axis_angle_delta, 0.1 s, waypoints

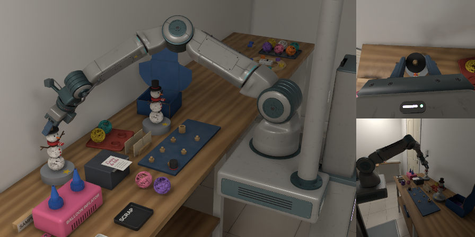R 767 254 195, 58 6 -81, 11 -99 0, 47. Base. Camera -260 1284 952, 41 -79 -46, -89 -46 -1

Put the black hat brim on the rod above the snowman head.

position: 0.0 0.0 0.0; rotation: 0.38 0.59 0.71 0.7; gripper: 4.7
base: 0.0 0.0 0.0
